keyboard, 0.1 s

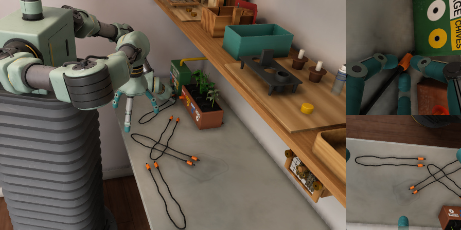R -88 614 910, 0 100 0, 12 0 99, 142, tips 0 -82 147, 71 41 147, -71 41 147. L 61 947 1606, 44 62 65, 34 -78 52, 21, tips 0 19 146, 16 -7 146, -17 -7 147. Base. Camera 1765, 4 56 83, 100 -7 0

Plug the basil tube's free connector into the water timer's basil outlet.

L> z2
